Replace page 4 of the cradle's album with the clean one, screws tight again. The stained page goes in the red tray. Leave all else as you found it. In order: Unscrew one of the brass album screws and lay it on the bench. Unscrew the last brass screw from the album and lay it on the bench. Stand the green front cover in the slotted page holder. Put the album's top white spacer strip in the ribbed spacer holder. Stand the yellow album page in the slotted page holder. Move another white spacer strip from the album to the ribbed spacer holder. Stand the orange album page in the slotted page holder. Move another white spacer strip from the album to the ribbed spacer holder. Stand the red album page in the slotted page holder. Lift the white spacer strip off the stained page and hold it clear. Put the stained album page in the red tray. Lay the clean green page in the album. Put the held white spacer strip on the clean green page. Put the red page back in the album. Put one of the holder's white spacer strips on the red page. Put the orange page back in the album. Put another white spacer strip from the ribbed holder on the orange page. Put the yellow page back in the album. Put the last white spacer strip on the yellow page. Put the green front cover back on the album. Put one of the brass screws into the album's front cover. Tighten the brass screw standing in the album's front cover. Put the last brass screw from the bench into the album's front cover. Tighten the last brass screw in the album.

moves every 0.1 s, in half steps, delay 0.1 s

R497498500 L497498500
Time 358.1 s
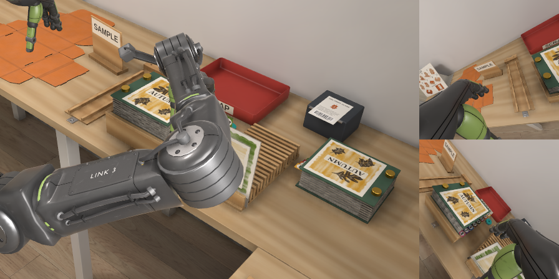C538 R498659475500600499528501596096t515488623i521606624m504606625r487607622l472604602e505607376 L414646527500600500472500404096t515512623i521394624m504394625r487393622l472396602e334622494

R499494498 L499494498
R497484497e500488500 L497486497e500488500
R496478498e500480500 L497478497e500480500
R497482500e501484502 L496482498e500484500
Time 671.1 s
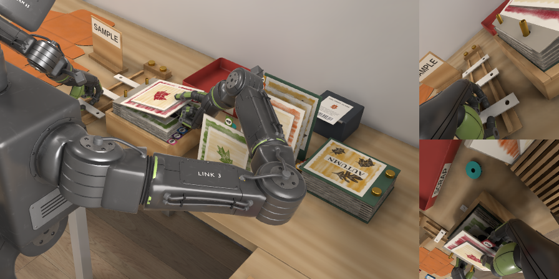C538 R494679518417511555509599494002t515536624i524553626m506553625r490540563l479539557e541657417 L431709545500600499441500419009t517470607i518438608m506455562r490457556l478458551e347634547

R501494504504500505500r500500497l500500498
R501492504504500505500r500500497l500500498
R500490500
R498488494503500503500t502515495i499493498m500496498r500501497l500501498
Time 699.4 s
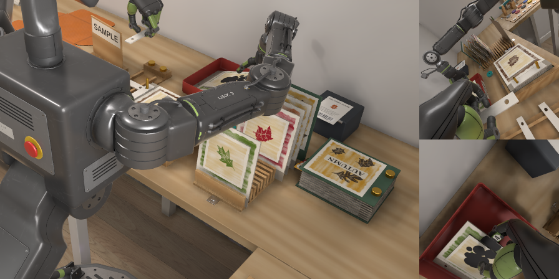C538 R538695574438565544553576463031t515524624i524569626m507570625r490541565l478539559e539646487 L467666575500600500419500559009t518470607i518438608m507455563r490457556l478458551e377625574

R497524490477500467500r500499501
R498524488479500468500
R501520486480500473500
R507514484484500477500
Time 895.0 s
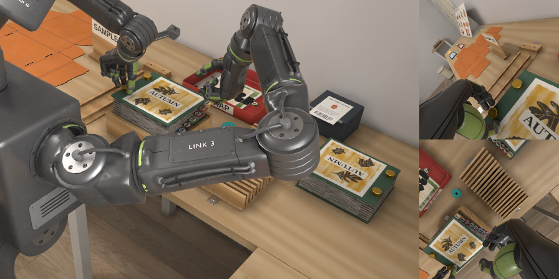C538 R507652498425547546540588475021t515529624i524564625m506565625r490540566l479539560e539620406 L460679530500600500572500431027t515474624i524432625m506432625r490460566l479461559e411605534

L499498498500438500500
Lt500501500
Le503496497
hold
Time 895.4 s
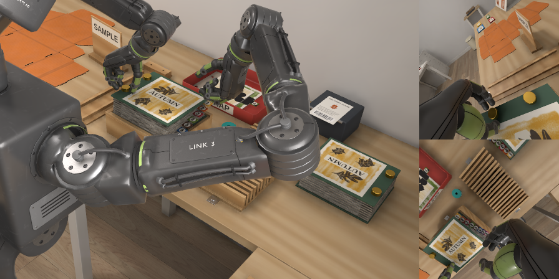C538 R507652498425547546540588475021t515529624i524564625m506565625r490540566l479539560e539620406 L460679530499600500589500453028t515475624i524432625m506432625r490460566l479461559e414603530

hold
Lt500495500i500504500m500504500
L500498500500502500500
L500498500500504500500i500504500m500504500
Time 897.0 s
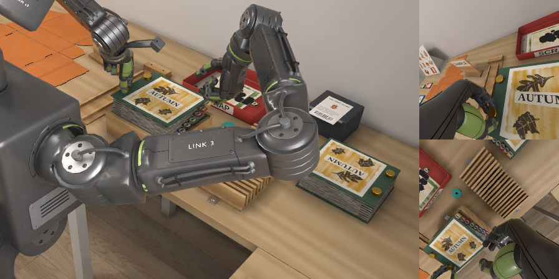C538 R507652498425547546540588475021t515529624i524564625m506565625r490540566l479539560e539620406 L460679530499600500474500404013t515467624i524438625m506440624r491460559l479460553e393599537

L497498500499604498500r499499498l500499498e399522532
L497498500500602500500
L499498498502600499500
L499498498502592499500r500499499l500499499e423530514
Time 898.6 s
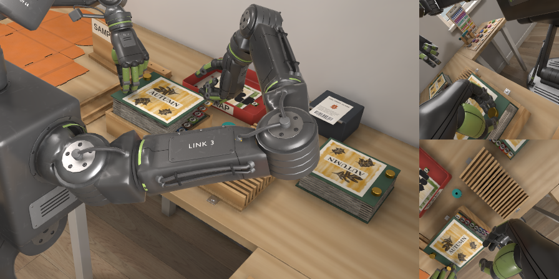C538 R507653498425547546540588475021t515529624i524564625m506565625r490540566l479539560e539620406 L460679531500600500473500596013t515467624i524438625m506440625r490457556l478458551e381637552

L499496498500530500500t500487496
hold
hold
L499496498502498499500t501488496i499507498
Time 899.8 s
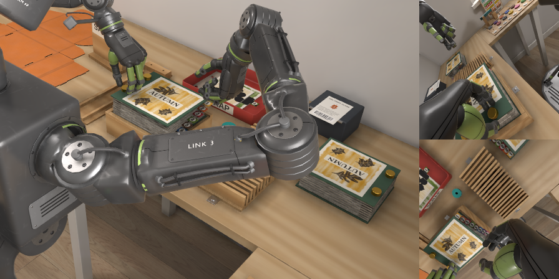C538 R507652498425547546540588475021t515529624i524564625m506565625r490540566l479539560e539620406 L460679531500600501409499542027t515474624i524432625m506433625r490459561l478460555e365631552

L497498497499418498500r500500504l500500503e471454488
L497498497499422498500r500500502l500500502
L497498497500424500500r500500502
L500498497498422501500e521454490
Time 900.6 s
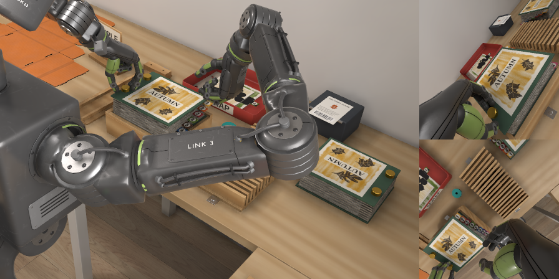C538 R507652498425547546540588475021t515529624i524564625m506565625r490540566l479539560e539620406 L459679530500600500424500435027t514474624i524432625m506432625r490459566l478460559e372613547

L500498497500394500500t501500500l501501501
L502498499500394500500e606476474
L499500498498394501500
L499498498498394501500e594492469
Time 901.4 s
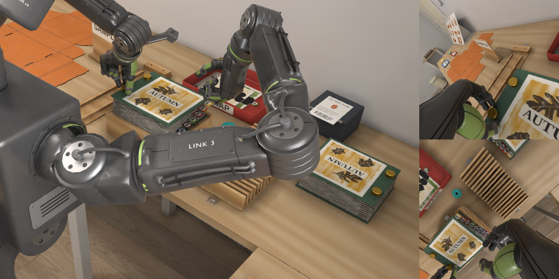C538 R507652498425547546540588475021t515529624i524564625m506565625r490540566l479539560e539620406 L460679530500600500563500423027t515474624i524432625m506432625r490459566l479461560e409605535

L499498498500414500500e540486467
L499498498500452500500
L497498500
hold
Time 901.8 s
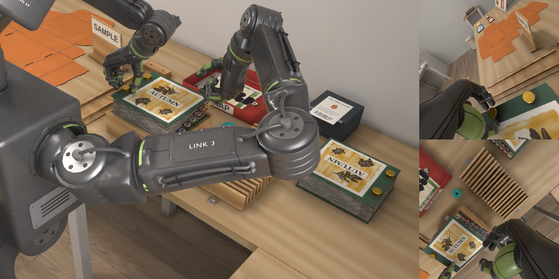C538 R507652498425547546540588475021t515529624i524564625m506565625r490540566l479539560e539620406 L460679530500600500589500454027t515474624i524432625m506432625r490459566l479461560e414604531

hold
L497498500t500496500i500503500m500504500
L497498500502504499500
Li500504500m500504500
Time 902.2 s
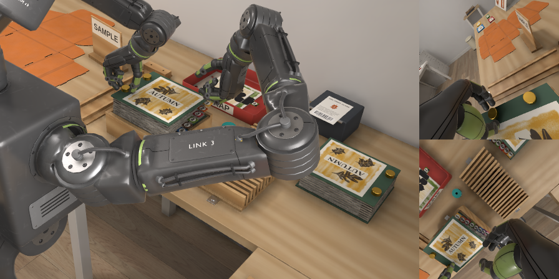C538 R507652498425547546540588475021t515529624i524564625m506565625r490540566l479539560e539620406 L460679530500600500588500452021t515471624i524435625m506436625r490459566l479461560e414603531

L497498500500504500500t500496500i500504500m500504500
Lm500504500
L497498500500506500500t500499500i500504500
L497498500500520500500t500496499i499501500r500500499l500500499
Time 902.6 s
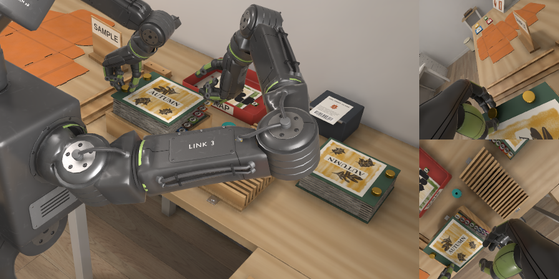C538 R507652498425547546540588475021t515529624i524564625m506565625r490540566l479539560e539620406 L460679530500600500587500450016t515470624i524438625m506439625r490459566l479461560e414603531

L497498500500536500500t501490497i499503499m500503498r500500497l500500498
L497500500500564500500t501485495i499505498m500505497l501500497e477482501
L497498500502590499500t501487496i499506498r500500497
L497498500502602499500t500491498i499505499m500503499r500500497l501499497
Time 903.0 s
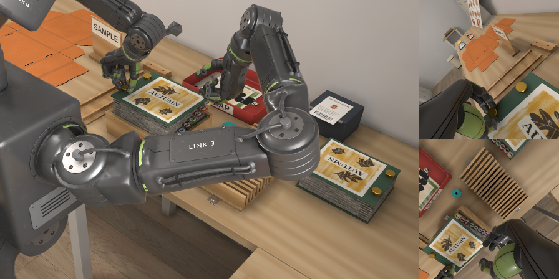C538 R507652498425547546540588475021t515529624i524564625m506565625r490540566l479539560e539620406 L460679530499600500556500417014t516467624i524438625m506440624r490459563l479461557e409600531

L497498500499604498500t500490498i499506499m500504499r500500497e436486523
L497498500500602500500t500489497i499507498m500505498r500500497l500500498
L497498500500602500500t501487496i499508498m500506498r500500497l500500498
L497500500500604500500i499508497l500500498e407514536
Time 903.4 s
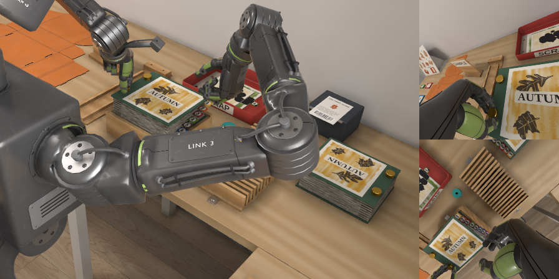C538 R507652498425547546540588475021t515529624i524564625m506565625r490540566l479539560e539620406 L460679530500600500484500401014t515467624i524438625m506440625r490460560l479461554e393599537

L497498500500604500500t501489497i499506498m500505498r500499497l500499498
L499498498500604500500t500491497m500504498l500499498e398530531
L499498498499602498500t500492497i499505498
L497498497500592497500r499499498l500499499e422528513
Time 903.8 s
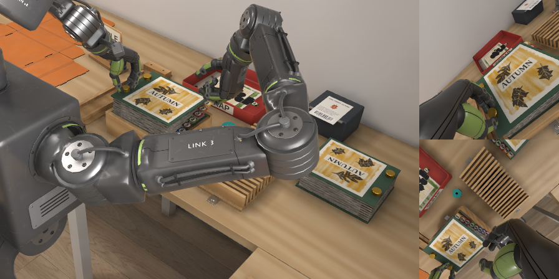C538 R507652498425547546540588475021t515529624i524564625m506565625r490540566l479539560e539620406 L459679531499600500415499447014t515467624i524438625m506440625r491459557l479459552e372605544

L499498498500580497500
L500496497502574499500t501490497i499507498m500505498r499499499e465520505
L500496497500570500500r500499499
L500496497500570500500t501491498i499505499m500504499e482560523
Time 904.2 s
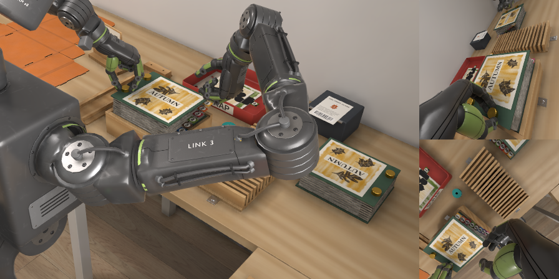C538 R507652498425547546540588475021t515529624i524564625m506565625r490540566l479539560e539620406 L460679531499600500400499492014t514467624i524438625m506440625r490458556l478459551e364610545

L499496498502572499500e490592532
L499496498502580499500t502489497i499505499m500505498e506606532
L499498498500584500500t502491497m500504498e529598525
L499498498500592500500t501491497
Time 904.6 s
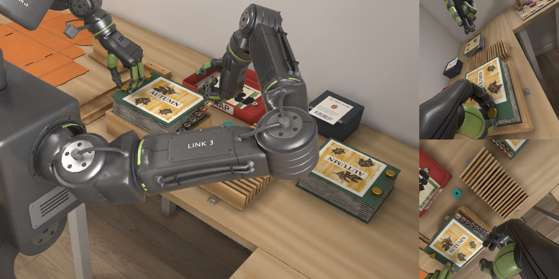C538 R507652498425547546540588475021t515529624i524564625m506565625r490540566l479539560e539620406 L460679531500600500412500547014t515467624i524438625m506440625r490457556l478459551e365630551

L499498498500600500500i499505498
L500496497502604499500i499506498
L500496497502602499500e594512497
L499496498500570500500
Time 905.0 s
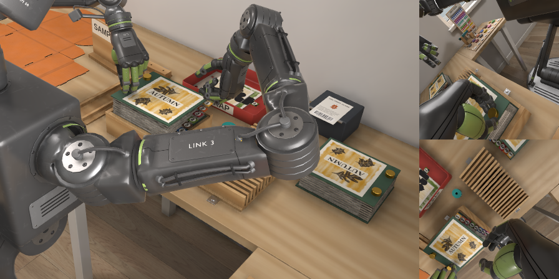C538 R507652498425547546540588475021t515529624i524564625m506565625r490540566l479539560e539620406 L460679531500600500466500594014t515468624i524438625m506440625r490457556l478459551e381637552

L499496498500530500500t501489497m500505498
Lm500504498
hold
Lt501489497
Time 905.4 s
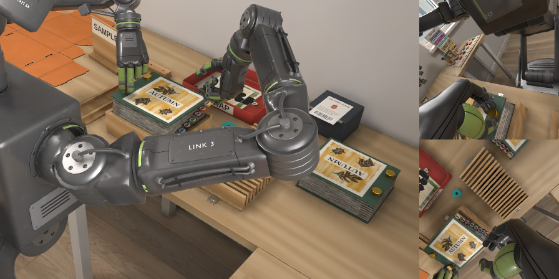C538 R507652498425547546540588475021t515529624i524564625m506565625r490540566l479539560e539620406 L460679531500600499479501598014t515468624i524438625m506440624r490457556l478459551e385637552

Lt500496499i500502499m500502499
L497496500502494499500t500501500i500499500m500499500
L497498500500482500500t500503500i500497500m500497500
L497498500500466500500t500505500i500495500m500495500
L496500498501440502500e443488503
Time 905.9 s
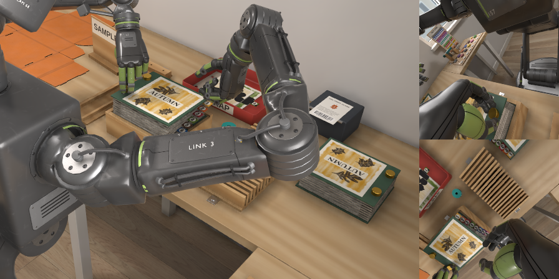C538 R507652498425547546540588475021t515529624i524564625m506565625r490540566l479539560e539620406 L460679531500600499470501595018t515470624i524436625m506438624r490457556l478459551e381637552

L494498499500414500500t500502500i500498500m500496500r500500501l500500501
L496498501500402500500t500501500i500499500r500500503l500500503
L496500498500400500500t500501500m500498500r500503505l500501503e430464491
L497498497499408498500r500502506l501502506e447450487
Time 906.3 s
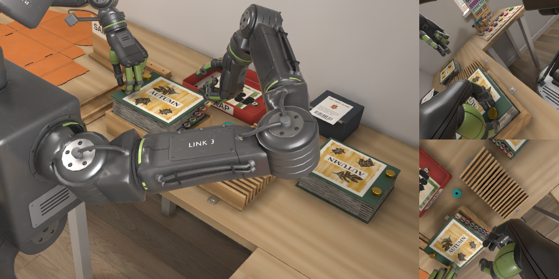C538 R507652498425547546540588475021t515529624i524564625m506565625r490540566l479539560e539620406 L460679531499600500420499560025t515473624i524433625m506434624r490458558l478459553e366631552

L497498497499416498500m500499501r500500504
L497498497499422498500r500500504
L497498497500424500500l500500502
L499498498500422500500e515452490
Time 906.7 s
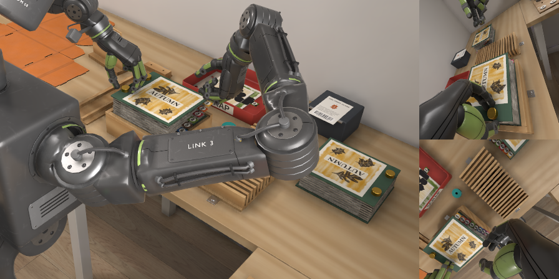C538 R507652498425547546540588475021t515529624i524564625m506565625r490540566l479539560e539620406 L459679530500600500400500496027t515474624i524433625m506432625r490460564l479461558e362622549

L499498498500418500500r500500501
L499498498500412500500
L499498498499406498500e572466492
L500498500499402498500
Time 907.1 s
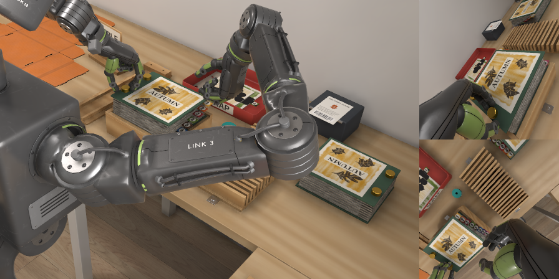C538 R507652498425547546540588475021t515529624i524564625m506565625r490540566l479539560e539620406 L459679530500600500422500437027t515474624i524433625m506432625r490460565l479461559e372614548

L502500499498398501500e604468481
L500500497498394501500
L499498498500394503500e605480470
L499498498500394500500
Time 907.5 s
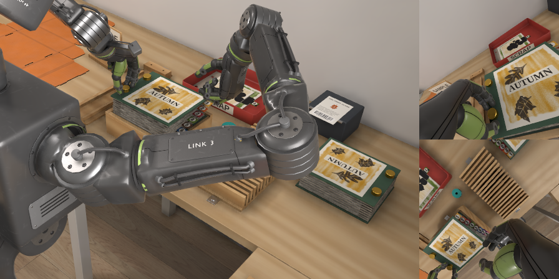C538 R507652498425547546540588475021t515529624i524564625m506565625r490540566l479539560e539620406 L460679530500600500478500403027t515474624i524433625m506433625r490460565l479461559e393608543

L497500497500396500500e584482461
L497500497498396501500r500500501e573482460
L497498500498396501500e563490463
L498498501498396501500e553494466
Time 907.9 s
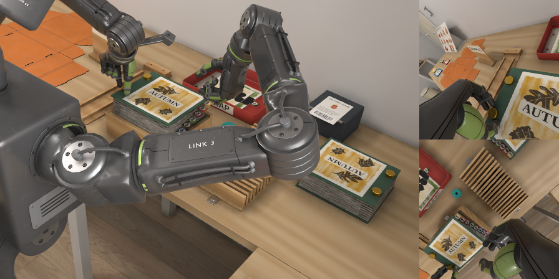C538 R507652498425547546540588475021t515529624i524564625m506565625r490540566l479539560e539620406 L460679530500600500552500414027t515474624i524433625m506432625r490460565l479461559e408606535

L498498501500406500500l500500501e542484463
L499498498500444500500
L499498498500480500500
hold
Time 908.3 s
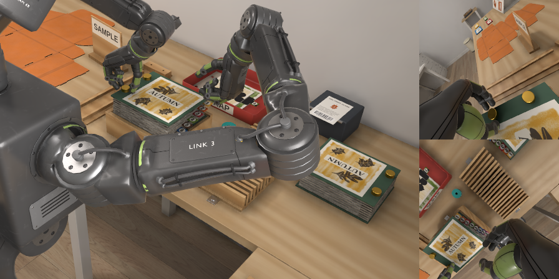C538 R507652498425547546540588475021t515529624i524564625m506565625r490540566l479539560e539620406 L460679530500600500589500453027t515474624i524433625m506432625r490460566l478461560e414604531

hold
L497498500500504500500t500496501i500504501m500505500
hold
L497498500500504497500t500495500i500505500m500505500
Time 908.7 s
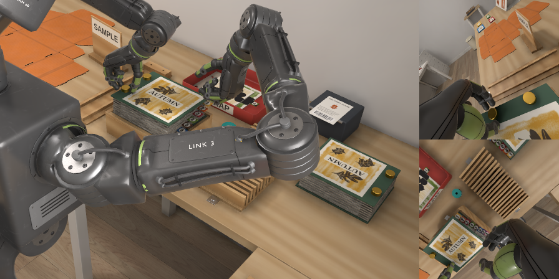C538 R507652498425547546540588475021t515529624i524564625m506565625r490540566l479539560e539620406 L460679530499600500588501453024t515473625i524434626m506435626r490460566l478461560e414604531

Lt500498499i499502499m500501499
L496500501500504500500t500493498i499504499m500503499r500500499l501500499
L497500500500506500500t501489497i499506498m500505498r500500497l501500497
L497498500500516500500t501491498m500504499
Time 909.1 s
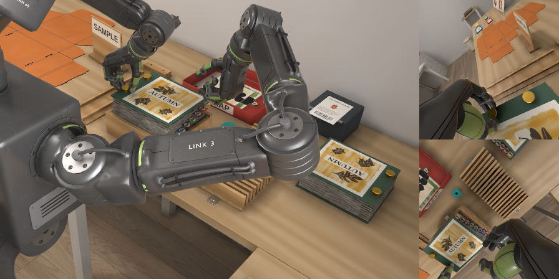C538 R507652498425547546540588475021t515529624i524564625m506565625r490540566l479539560e539620406 L460679530500600500587500451016t515469624i523438625m506439625r490460566l479461559e413603531

L497498500500532500500t501491498r500500497e493488498
L497498500500558500500t500490498i499505499m500504499r500500497l500500498
L496498498500580500500t500490497l501500498
L496498498502590499500t500489497i499506499r500500497l501499498
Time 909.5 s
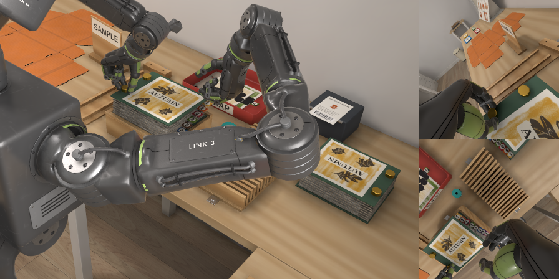C538 R507652498425547546540588475021t515529624i524564625m506565625r490540566l479539560e539620406 L460679530500600500567500425014t516468624i524439625m507439625r490460562l479461556e409600532

L497500500502590499500i499507498m499505498r500500497l500499498e449484514
L497500500500592500500t500487496l500500498
L497500500500592500500i499508497m500506497r500499497l500500498
L497500500500590500500t500486495m500506497l500499498e423504530
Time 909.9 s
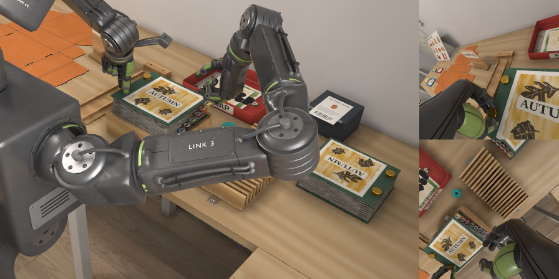C538 R507652498425547546540588475021t515529624i524564625m506565625r490540566l479539560e539620406 L460679530500600500496500400013t516467624i524439625m506440625r490460558l479460553e396599536

L496498498500590500500l500499498
L496498498500592500500r499499499
L497498500500590500500l500499499e411528528
L497498500499580498500
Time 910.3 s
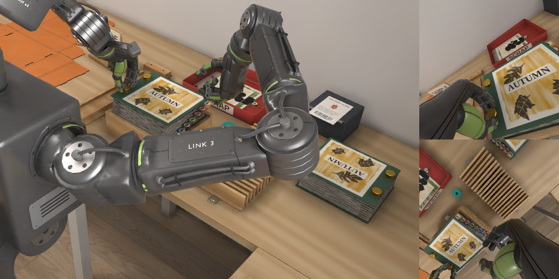C538 R507652498425547546540588475021t515529624i524564625m506565625r490540566l479539560e539620406 L460679530499600500441500419013t515467624i524439625m506439625r490458557l479459551e378603542

L497498500500572497500r500498499
L499498498502566499500e447524511
L499498498500566500500
L499498498500566500500
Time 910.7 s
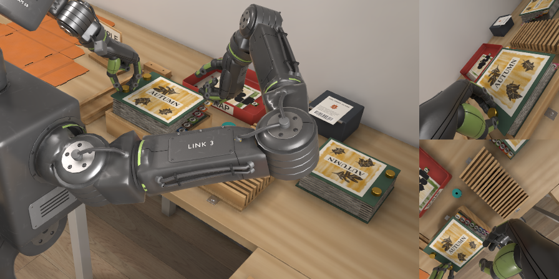C538 R507652498425547546540588475021t515529624i524564625m506565625r490540566l479539560e539620406 L459679530500600501409500460013t517467624i524439625m506439625r490457556l478458551e366608545

L499498498500566500500
L499498498500566500500
L498496501502568499500t496488496m500507497
L498496501502568499500
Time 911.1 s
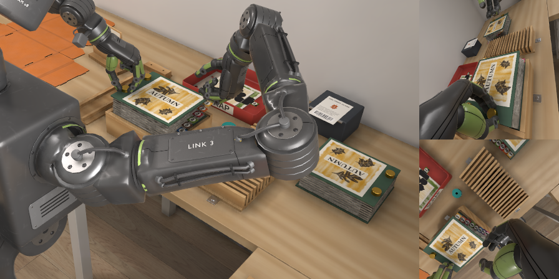C538 R507652498425547546540588475021t515529624i524564625m506565625r490540566l479539560e539620406 L460679530500600500400500506012t519466624i524440625m506439625r490457556l478458551e363616547

L498498501500564500500e513542515
L498498501500540500500t494487496i499504499
L498498501502516499500
Lt493488496m500508497
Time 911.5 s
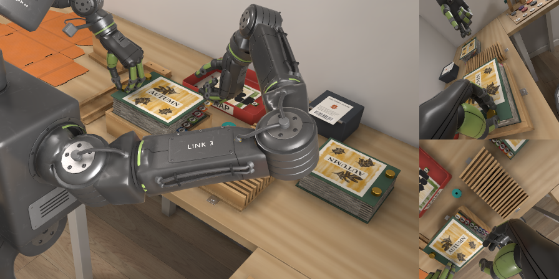C538 R507652498425547546540588475021t515529624i524564625m506565625r490540566l479539560e539620406 L459679530500600500409500542011t519466624i524442624m506439625r490457556l478458551e364622549

hold
L501498502t494491497i499503499m500506497
L500498503501498502500t498497499i500501500m500502499
L500498503501494502500t500501500i500499500m500499500
L500498503500490500500t500503500i500497500m500497500
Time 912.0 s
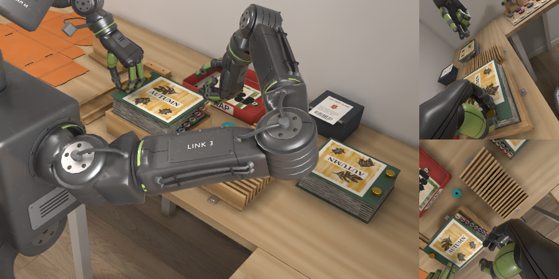C538 R507652498425547546540588475021t515529624i524564625m506565625r490540566l479539560e539620406 L460679530500600499409500541012t519467624i524441625m506439625r490457556l478458551e364621549

L498498501500484500500t500505500i500495500m500495500
L497498500503474500500t497506500i500492500m500495500r500502504l500502504
L497498497503466500500t496505500i500493500r500501503l500501503e495462488
L497498497500452500500t496502500m501498500r500502507l501502506e499442480
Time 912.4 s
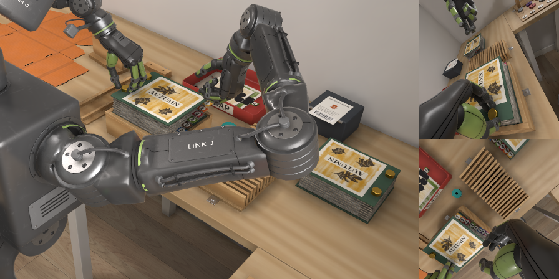C538 R507652498425547546540588475021t515529624i524564625m506565625r490540566l479539560e539620406 L460679531500600500403500523026t518473624i524433625m506433625r490458559l478460554e363617548

L497498497500442500500i500499500r500501504l500500503
L497500497500436500500r500500504l500500503e510462484
L497500497498432501500r500500502l500500502e516496500
L499500498500428500500i500500501r500500502e528512508
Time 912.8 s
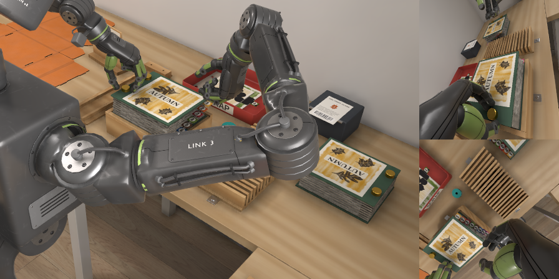C538 R507652498425547546540588475021t515529624i524564625m506565625r490540566l479539560e539620406 L459679530500600500401500484027t515474624i524432625m507432625r490459563l478460557e365609545

L499498498500422500500i500498500r500501503l501501502
L499498498500416500500i500500501r500500502
L499500498500440500500r500501501
L499502498500474500500i500501500
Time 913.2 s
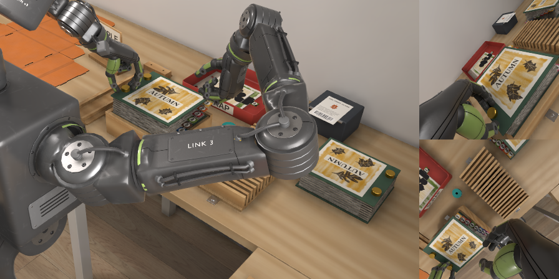C538 R507652498425547546540588475021t515529624i524564625m506565625r490540566l479539560e539620406 L459679530500600500425500434027t515474624i524431625m507432625r490459566l479461559e374607545

hold
L497504500
hold
hold
